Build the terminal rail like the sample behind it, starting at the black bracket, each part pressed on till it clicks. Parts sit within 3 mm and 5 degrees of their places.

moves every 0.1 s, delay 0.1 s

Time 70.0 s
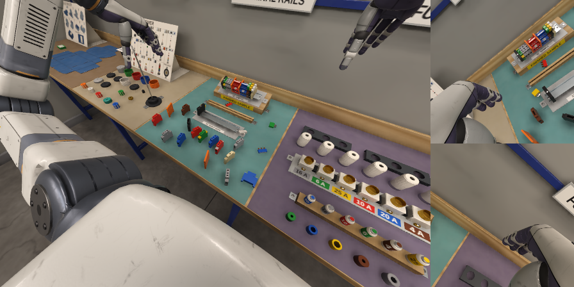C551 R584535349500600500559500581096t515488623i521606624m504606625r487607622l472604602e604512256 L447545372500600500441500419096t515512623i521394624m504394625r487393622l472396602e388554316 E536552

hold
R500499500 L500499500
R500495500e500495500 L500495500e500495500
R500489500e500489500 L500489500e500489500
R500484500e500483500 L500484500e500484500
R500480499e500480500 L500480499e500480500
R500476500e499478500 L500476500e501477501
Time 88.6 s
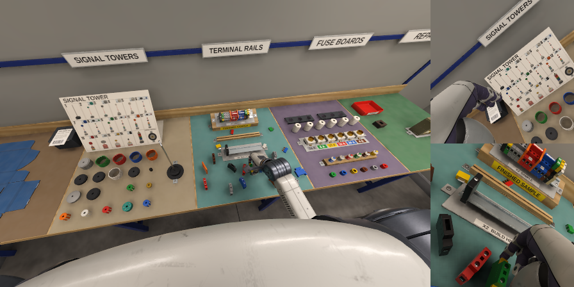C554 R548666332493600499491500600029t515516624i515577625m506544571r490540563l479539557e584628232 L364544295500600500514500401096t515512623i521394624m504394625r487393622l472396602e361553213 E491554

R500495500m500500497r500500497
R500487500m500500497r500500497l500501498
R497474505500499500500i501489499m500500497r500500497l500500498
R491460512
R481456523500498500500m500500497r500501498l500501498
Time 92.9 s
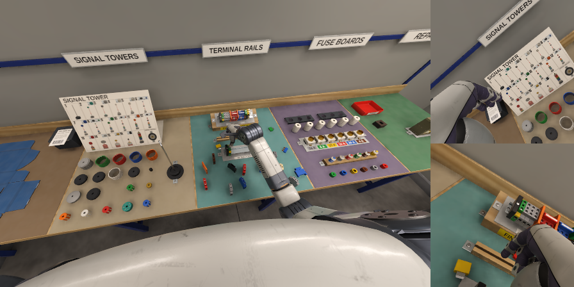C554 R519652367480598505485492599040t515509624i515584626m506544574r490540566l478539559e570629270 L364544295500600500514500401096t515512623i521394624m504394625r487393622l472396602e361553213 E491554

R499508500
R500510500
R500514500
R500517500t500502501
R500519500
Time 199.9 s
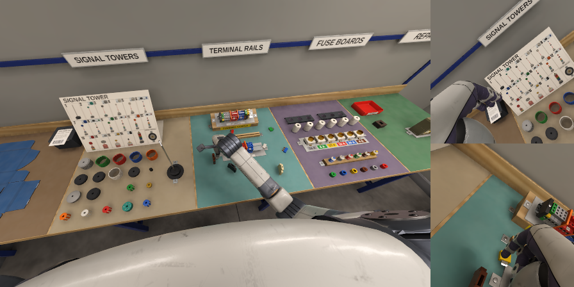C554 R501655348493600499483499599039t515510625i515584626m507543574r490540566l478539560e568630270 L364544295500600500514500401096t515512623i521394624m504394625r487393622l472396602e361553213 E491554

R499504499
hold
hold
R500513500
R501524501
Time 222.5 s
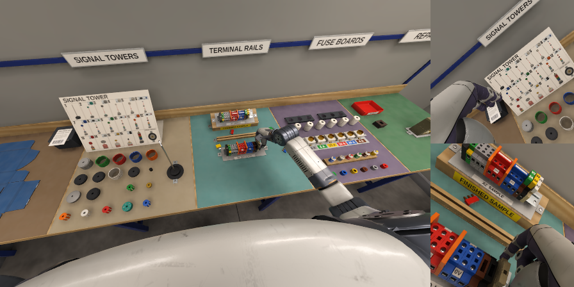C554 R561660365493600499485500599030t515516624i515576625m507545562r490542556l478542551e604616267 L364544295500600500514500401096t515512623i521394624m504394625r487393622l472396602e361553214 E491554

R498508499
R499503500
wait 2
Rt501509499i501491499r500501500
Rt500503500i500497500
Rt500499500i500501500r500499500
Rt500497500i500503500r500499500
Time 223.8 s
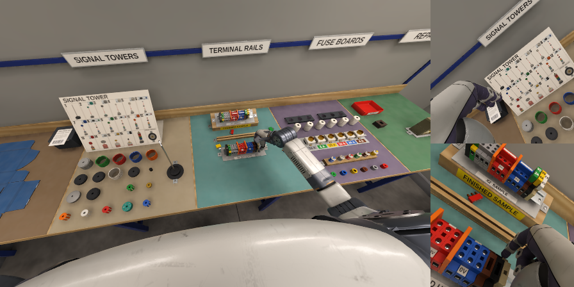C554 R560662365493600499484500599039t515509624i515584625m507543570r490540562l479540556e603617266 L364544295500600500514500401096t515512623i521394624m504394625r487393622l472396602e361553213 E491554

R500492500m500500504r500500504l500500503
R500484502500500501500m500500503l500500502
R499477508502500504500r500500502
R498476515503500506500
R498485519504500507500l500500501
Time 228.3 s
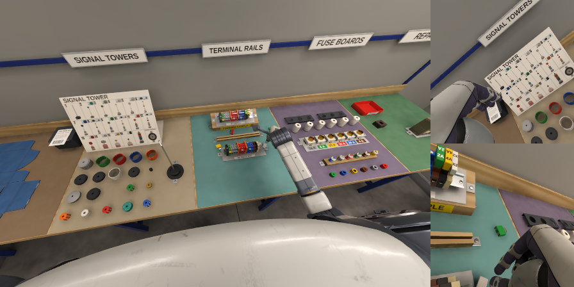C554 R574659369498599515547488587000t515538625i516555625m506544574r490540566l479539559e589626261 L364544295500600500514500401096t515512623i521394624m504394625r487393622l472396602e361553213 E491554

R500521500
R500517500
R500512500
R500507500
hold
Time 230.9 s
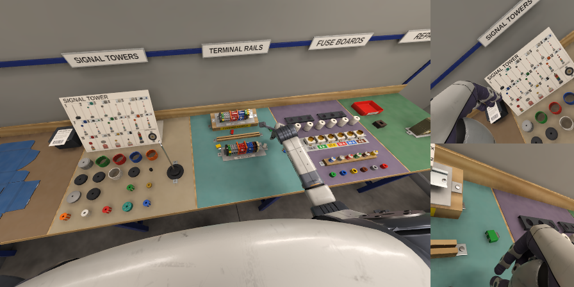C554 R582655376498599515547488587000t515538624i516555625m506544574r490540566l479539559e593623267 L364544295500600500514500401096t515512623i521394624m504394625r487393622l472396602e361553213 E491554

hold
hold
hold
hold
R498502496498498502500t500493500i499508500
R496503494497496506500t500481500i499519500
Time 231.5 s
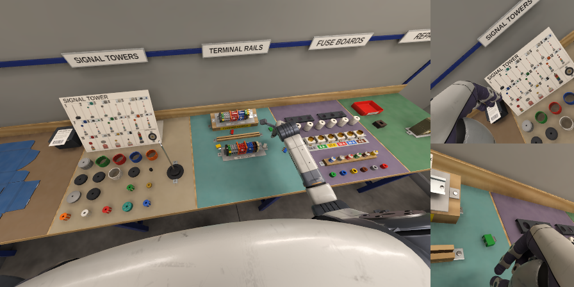C554 R582654376496599514547489588000t515536624i516557625m506544574r490540566l479539559e593622267 L364544295500600500514500401096t515512623i521394624m504394625r487393622l472396602e361553213 E491554

R496503493497495508500t500481500i499520500
R495504492497495508500
R495506492497495507500t500494500
R495507493497495507500
R495507494497496507500
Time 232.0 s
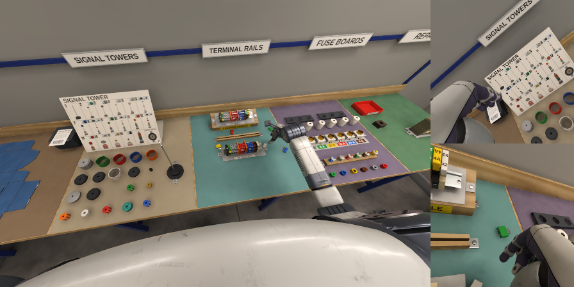C554 R579657371482598507539500592028t515517624i515577625m506544574r490540566l479539559e597621265 L364544295500600500514500401096t515512623i521394624m504394625r487393622l472396602e361553213 E491554

R495508495497497506500
R496510496497498504500
R497511497498498503500
R497512498499498503500
R498512499
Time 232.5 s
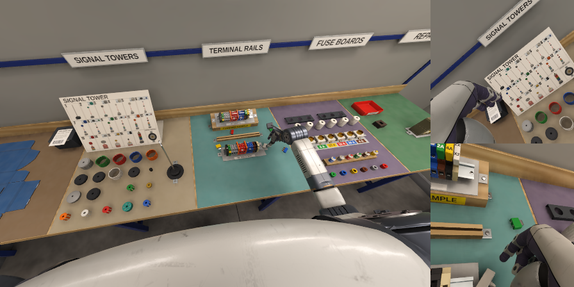C554 R576662369474597502535507594029t515517624i515577625m506544574r490540566l479539559e597622264 L364544295500600500514500401096t515512623i521394624m504394625r487393622l472396602e361553213 E491554

R498512500
R499512500
R499512500
R498510501
R498510501
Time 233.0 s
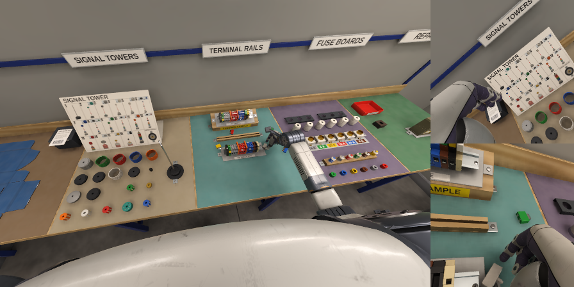C554 R576668369473596502534507594029t515517624i515577625m506544574r490540566l479539559e595623263 L364544295500600500514500401096t515512623i521394624m504394625r487393622l472396602e361553213 E491554

R498508502
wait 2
R500500500
hold
Rt500505500i500495500
hold
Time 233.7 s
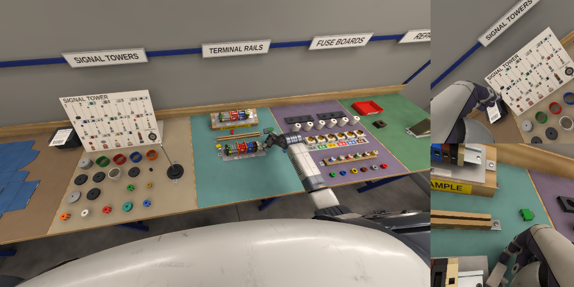C554 R575670370474596502534507594027t515518624i515576625m506543574r490540566l479539559e594623264 L364544295500600500514500401096t515512623i521394624m504394625r487393622l472396602e361553213 E491554

Rt500505500
Rt500504500i500496500
Rt500499500i500499500
Rt500504499i500495499m500500499r500500498
Rm501500497r500500497l500500498
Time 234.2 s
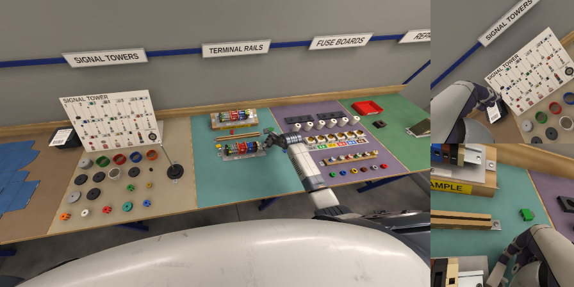C554 R575670370474596502534507594022t515521624i515572625m506543574r490540566l479539559e594623264 L364544295500600500514500401096t515512623i521394624m504394625r487393622l472396602e361553213 E491554

Rt500506499i500495499r500500497l501500497
Rm500500497r500500497
Rm500500497r500500497l501501498
Rm500500497r500500497l500501498
R500500503m500500497r500501498
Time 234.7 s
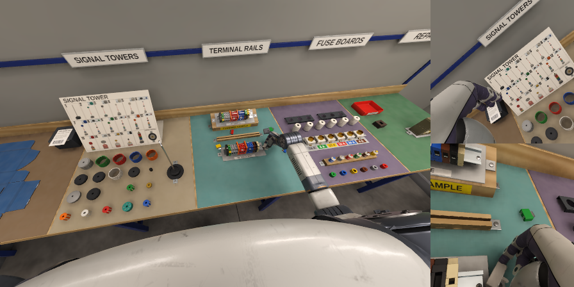C554 R575670370474596502534507594021t515521624i515572625m506543569r490540561l479540555e594623264 L364544295500600500514500401096t515512623i521394624m504394625r487393622l472396602e361553213 E491554

R501500507
R501500510i501495499m500501498r500501499l500501499
R502499512
R504499512
R507500512
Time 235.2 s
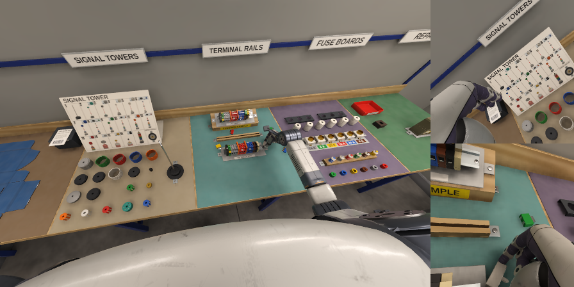C554 R576670375474596502534507594022t515521624i515571625m506544566r490541560l479541554e593622268 L364544295500600500514500401096t515512623i521394624m504394625r487393622l472396602e361553213 E491554

R509500510501500500500
R511500508
R513501505502500499500
R513501503503500499500
R511501501504500498500
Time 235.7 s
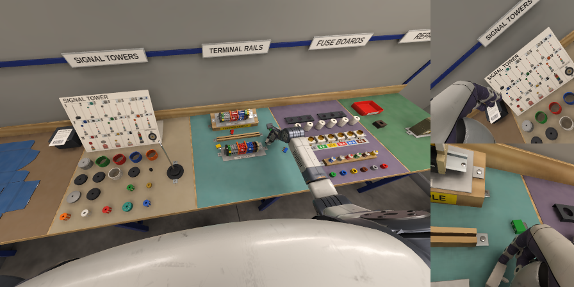C554 R582671379474597505534504594022t515521624i515571625m506544566r490541560l479541554e595621271 L364544295500600500514500401096t515512623i521394624m504394625r487393622l472396602e361553213 E491554

R509501500504500498500
R505501500
R502500500501500500500
hold
R500500500
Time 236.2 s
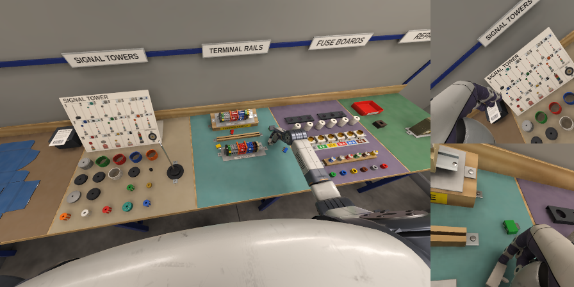C554 R585671379476597509534500594022t515521624i515571625m506544566r490541560l479541554e596621269 L364544295500600500514500401096t515512623i521394624m504394625r487393622l472396602e361553213 E491554

Rt501504500i500497500
Rt500501500i500499500
Rt500499500i500501500
Rt500497500i500503500
Rt500496500i500504500
hold
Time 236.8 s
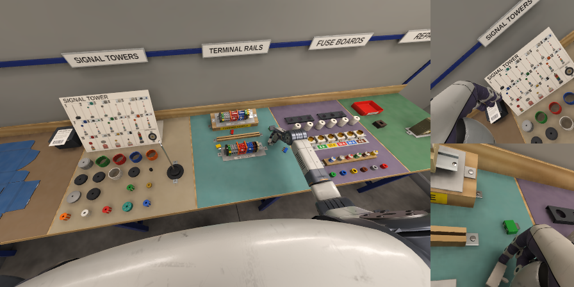C554 R585671379476597509534500594025t515519624i515574625m506544566r490541560l479541554e596621269 L364544295500600500514500401096t515512623i521394624m504394625r487393622l472396602e361553213 E491554

Ri500502500m500499504r500500502l500499502
Rm500499505r500498503l500499504
R499497500t500499500i500501500m500500506r500498503l500499504
R495483502i500501500m500500504r500499503l501499503
R489469504501501500500m500500503l500500502
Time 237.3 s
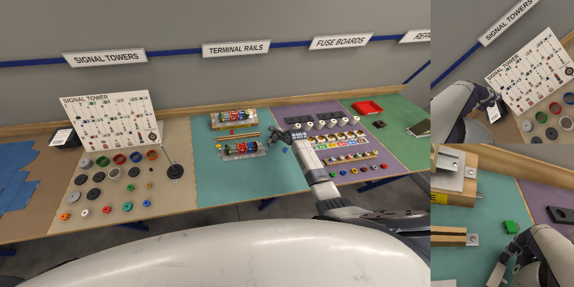C554 R584670379476597508534500594029t515517624i515577625m506544572r490540563l478539558e596620269 L364544295500600500514500401096t515512623i521394624m504394625r487393622l472396602e361553213 E491554

R481464506502502501500r500500502
R473468508502503501500l500500501
R468475510502503501500r500501501
R464479512503504501500
R463484512503504501500
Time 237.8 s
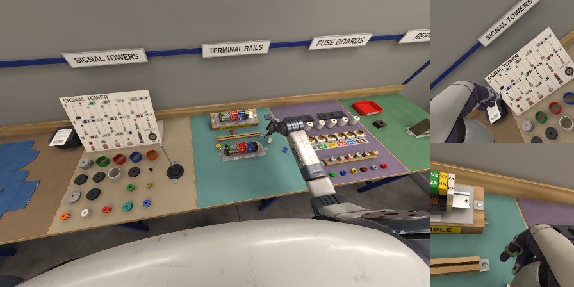C554 R570652384475596514539497592029t515516624i515577625m506543574r491540565l479539560e589622274 L364544295500600500514500401096t515512623i521394624m504394625r487393622l472396602e361553213 E491554

R461486513503504501500e476504514
R461490512503504501500
R459493513504504502500
R459496513504503502500
R459499513503503501500
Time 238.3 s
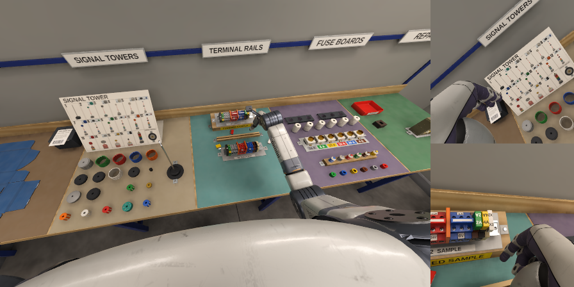C554 R548647391473594522546492589029t515516624i515577625m506543574r491540566l479539560e574624281 L364544295500600500514500401096t515512623i521394624m504394625r487393622l472396602e361553213 E491554

R460503512503504501500e473500511
R461508512504504501500e483497513
R469515510503503500500e495494512
R479518507502502500500e498495509
R486513505i501503501
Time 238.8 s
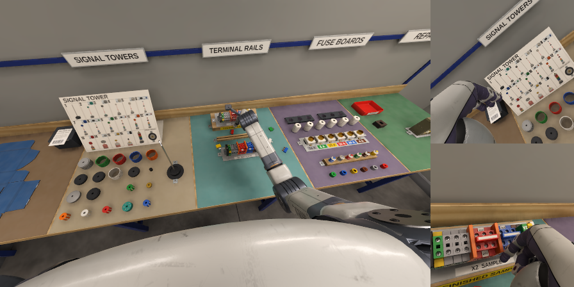C554 R532651397475592530552487584028t515516624i514574625m507543574r491540566l479539560e566623288 L364544296500600500514500401096t515512623i521394624m504394625r487393622l472396602e361553215 E491554

Ri501505501
Ri502506501
Ri502509501
Ri502511500
Rt500505500i499497500
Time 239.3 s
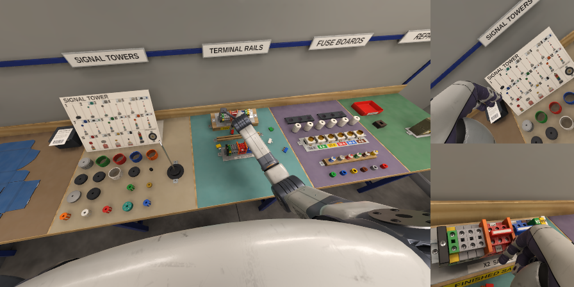C554 R529653397474592529552487585028t515516624i516575626m506543574r491540566l479539560e566623287 L364544295501600500514500401096t515512623i521394624m504394625r487393622l472396602e362553214 E491554

Ri499496500
Rt500505500
Rt500504500i499494500
Rt500504500i499495500
Rt500504500i500494500
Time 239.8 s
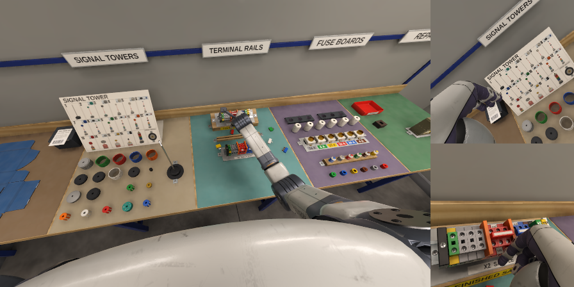C554 R529653398474592529551488585018t515523624i515567626m507543574r491540566l479539560e566622288 L364544295500600500514500401096t515512623i521394624m504394625r487393622l472396602e361553213 E491554

Rt500504500i500494500
Rt500504500i501494500
Rt500504500i501494500
Rt500505500i501494500
Rt500505500
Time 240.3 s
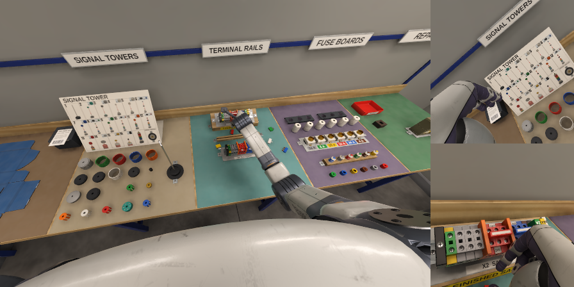C554 R529654398474592529551488585008t515528624i516559626m507543574r491540566l479539560e566622288 L364544295500600500514500401096t515512623i521394624m504394625r487393622l472396602e361553213 E491554

Rt500505500
Rt500505500
Rt500505500
Rt500501499i500499499
Rt500505498i500494498m500500499r500500499l500500499
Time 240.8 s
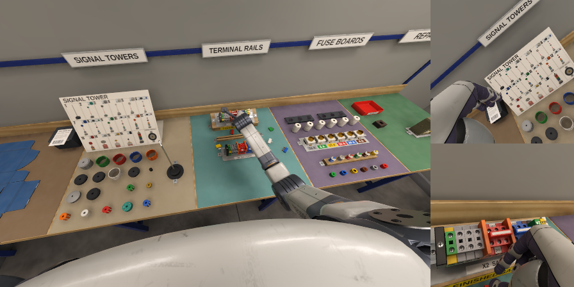C554 R529654398474592529551488585000t515536624i516556626m507543574r491540566l479539560e565622288 L364544295500600500514500401096t515512623i521394624m504394625r487393622l472396602e361553213 E491554

Rt500502500i500501500m500500501r500500501l501500500
Ri500502501m500500501
hold
hold
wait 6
R500503500
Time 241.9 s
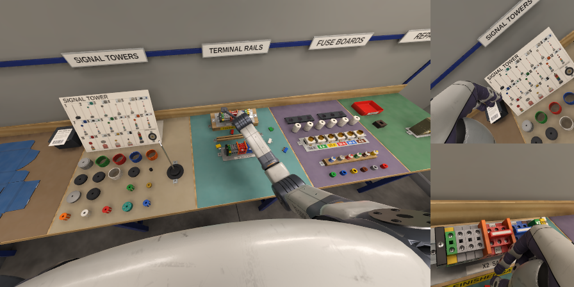C554 R529654398474592529551488585000t515538624i516556626m506543575r491540566l479539560e565622288 L364544295500600500514500401096t515512623i521394624m504394625r487393622l472396602e361553213 E491554

R502515500e503500499
R503528500e509499500
R503530500e507499500
R501525500e501500499
R500518499
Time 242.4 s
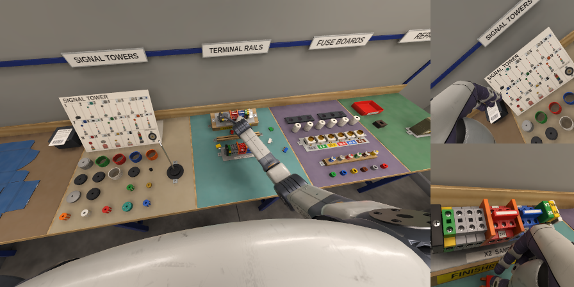C554 R530665398474592529551488585000t515538624i516556626m506543575r491540566l479539560e567622288 L364544295500600500514500401096t515512623i521394624m504394625r487393622l472396602e361553213 E491554

R500514499
R500509500
R500505500
hold
hold
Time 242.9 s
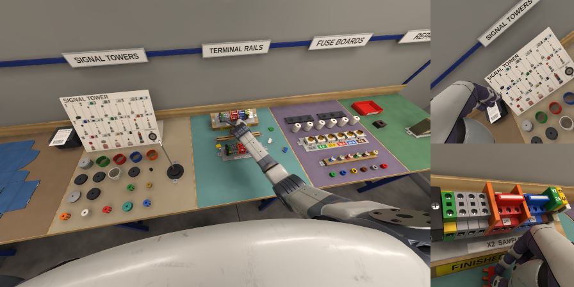C554 R530669398474592529551488585000t516540624i516556626m506543575r491540566l479539560e567622288 L364544295500600500514500401096t515512623i521394624m504394625r487393622l472396602e361553214 E491554

R500503500t498497501
hold
R497503499
R494503498t497496501
R491502498t498495502
R490502497t498494502e499499502
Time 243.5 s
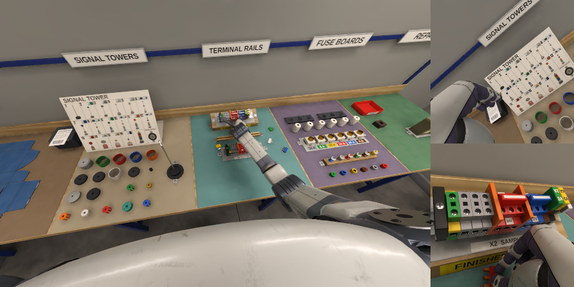C554 R528669397474592529551488585000t515540624i516556626m506543575r491540566l479539560e565623287 L364544295500600500514500401096t515512623i521394624m504394625r487393622l472396602e361553214 E491554

R488503497t498493502e502497504
R486503497e499498504
R484504496t499493501e493500501
R482504495t499493501e490501500
R481504495
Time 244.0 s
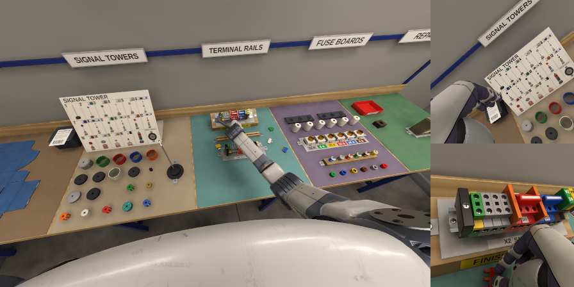C554 R521669396474592529551488585000t514540624i516556626m506543575r491540566l479539560e563622289 L364544295500600500514500401096t515512623i521394624m504394625r487393622l472396602e361553214 E491554

R481503496t500492502
R481504495
R482504495t500492502
R480504495
R481504496
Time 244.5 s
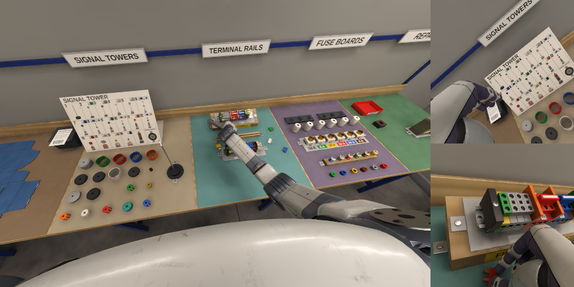C554 R512668394474592529551488585000t514538624i516556626m506543575r491540566l479539560e557622289 L364544295500600500514500401096t515512623i521394624m504394625r487393622l472396602e361553214 E491554

R481504495
R482504495t500492502
R481504495
R481504496
R481504496
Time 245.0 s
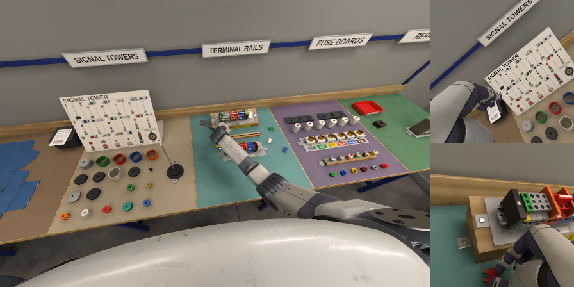C554 R502668392474592529551488585000t515537624i516556626m506543575r491540566l479539560e551622289 L364544295500600500514500401096t515512623i521394624m504394625r487393622l472396602e361553214 E491554

R481504495
R481504495
R481504495e489498502
R481504496e493496505
R482504496t500494501e495495507
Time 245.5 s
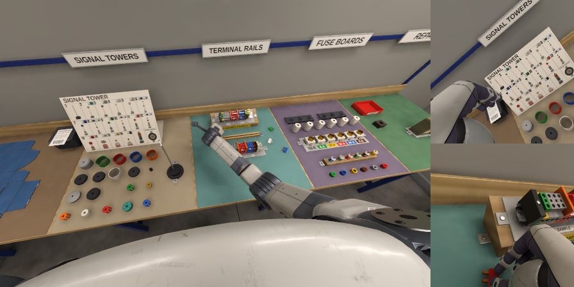C554 R493668390474592529551488585000t515537625i516556626m506543575r491540566l479539560e545621290 L364544295500600500514500401096t515512623i521394624m504394625r487393622l472396602e361553214 E491554

R484504496e496495507
R485504496e495495506
R486504496e495496505
R488503497e496496504
R493499498e498497503
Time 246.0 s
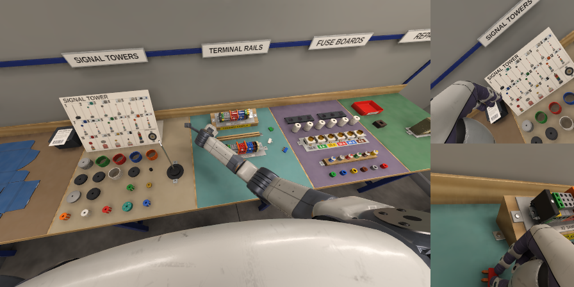C554 R485668388474592529551488585000t516537624i516556626m506543575r491540566l479539560e543619293 L364544295500600500514500401096t515512623i521394624m504394625r487393622l472396602e361553214 E491554

R498492499
R499484500t499497501
R500478500t500503500
R500475500t500506499
R500475500
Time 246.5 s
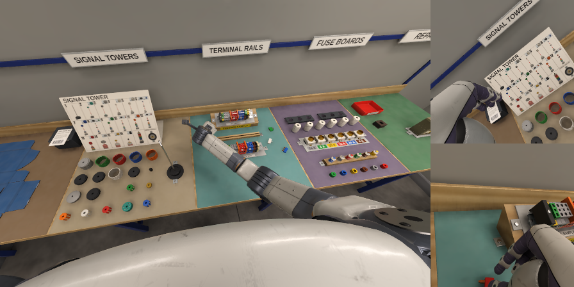C554 R485660387474592529551488585000t515535625i516556626m506543575r491540566l479539560e544618294 L364544295500600500514500401096t515512623i521394624m504394625r487393622l472396602e361553214 E491554

R500482501
hold
R500499500
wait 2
Rt500497501i499505501
Rt499484503i498520503
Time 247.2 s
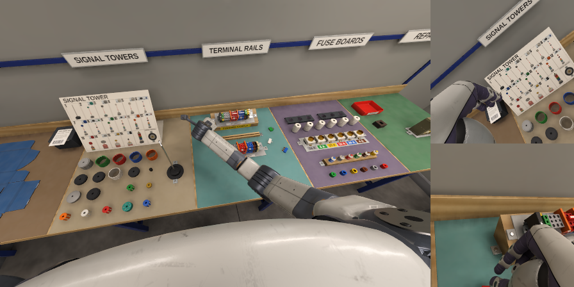C554 R485655388474592529551488585000t515537625i516556626m506543575r491540566l479539560e545618294 L364544295500600500514500401096t515512623i521394624m504394625r487393622l472396602e361553213 E491554

Rt500471502i499529502
Rt501466500i499538497
Rt501471497i500527496
Rt500479496i500518496
Rt500486496i501507498
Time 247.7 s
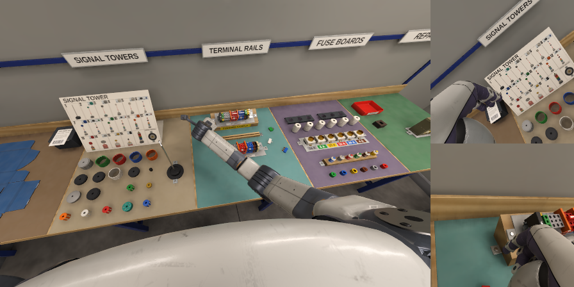C554 R485655388474592529551488585058t516498626i514599625m507544575r491540566l479539560e545618294 L364544295500600500514500401096t515512623i521394624m504394625r487393622l472396602e361553213 E491554

Rt500492498i501504499
hold
hold
hold
hold
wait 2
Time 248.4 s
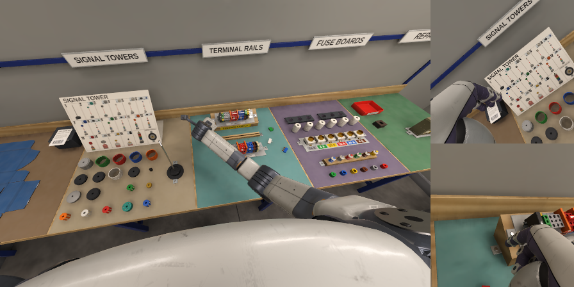C554 R485655388474592529551488585072t515487623i515605624m507544575r491540566l479539560e545618294 L364544295500600500514500401096t515512623i521394624m504394625r487393622l472396602e361553213 E491554

hold
R499495500499494501500t500507502i500488502
R498492501497488501500t500512501i500483498
R498500502494482500500t500512501i500485496e518495510
R497511502493478500500t500510498i500487486
R498519501495482500500t499509494i500489485
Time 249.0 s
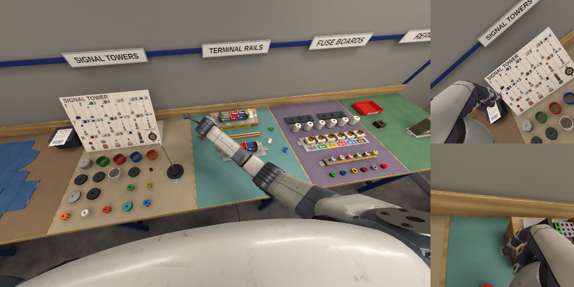C554 R483656388468594515529495596048t516501624i516584619m507544575r491540566l479539560e551616298 L364544295500600500514500401096t515512623i521394624m504394625r487393622l472396602e361553214 E491554

R499520501497490501500t500512486i500497492
R500514500498496500500t500511484i500498495
R500505500t500504491
Rt500501498i500499500
Rt500503500i500497499m500500498r499500498l500500499
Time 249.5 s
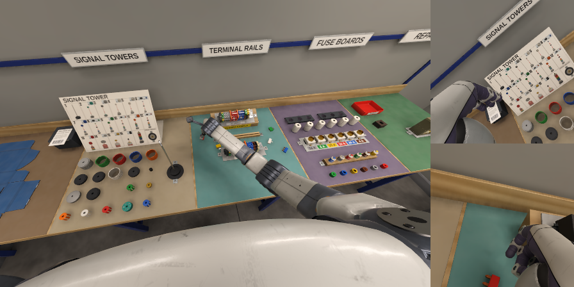C554 R483661387467594509520498598032t516514609i516578608m507544575r491540566l479539560e552616298 L364544295500600500514500401096t515512623i521394624m504394625r487393622l472396602e361553214 E491554

R500502500t500501499i500499499m499500500r499500500l499500500
R500514500t500503499i500497499m500500499r500500499l500500499
R500527499t501501498i500501500m500500501r500500501l500500501
R500528499
R499522500t500500499
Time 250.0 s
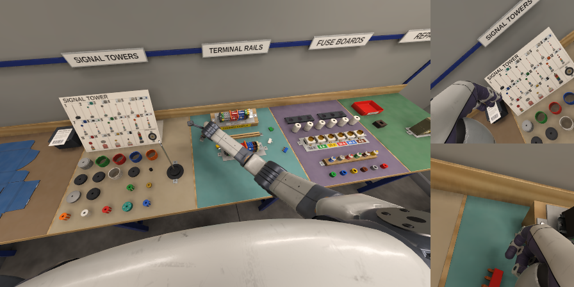C554 R483670387467594509520498598028t516517607i516576607m506543574r490540566l479539560e550617297 L364544295500600500514500401096t515512623i521394624m504394625r487393622l472396602e361553214 E491554

R499517500
R500513500
R500508500
hold
hold
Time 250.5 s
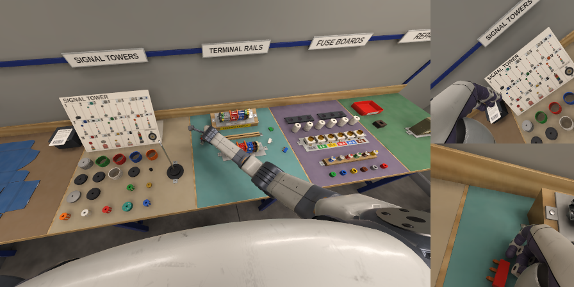C554 R483675388467594509520498598028t516517607i516577607m506544574r490540566l479539560e548617297 L364544295500600500514500401096t515512623i521394624m504394625r487393622l472396602e361553214 E491554

Rt499499500
Rt500505500i500495500
R500503500
R500502500i501495500
R501501500i500495500
